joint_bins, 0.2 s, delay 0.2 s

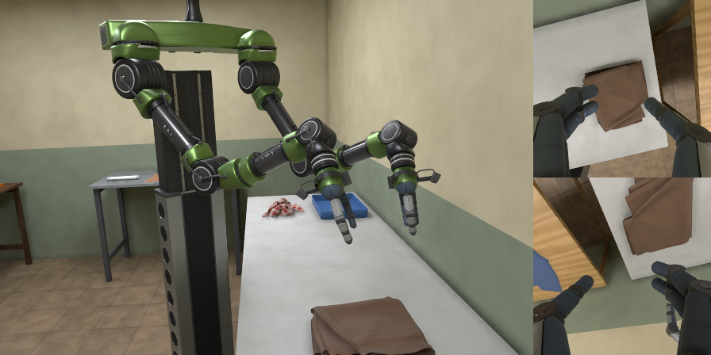R joints -25 35 81 -34 -86 -107, 707 17 393, 26 21 -94, -67 74 -2, 74, tips 0 -46 146, 12 45 146, -12 46 146. L joints 5 34 79 30 -83 122, 730 234 361, 15 8 -99, 59 -80 2, 58, tips 0 37 145, 12 -38 147, -12 -38 147. Torso joints 828. Base. Camera 1298 -629 709, -80 57 -21, 59 81 -4

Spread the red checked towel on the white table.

136 118 138 137 124 141 150 128 128 128 128 128 128 128 128 128 127 119 133 123 120 106 116 128 128 128 128 128 128 128 128 128 128 128 128 128
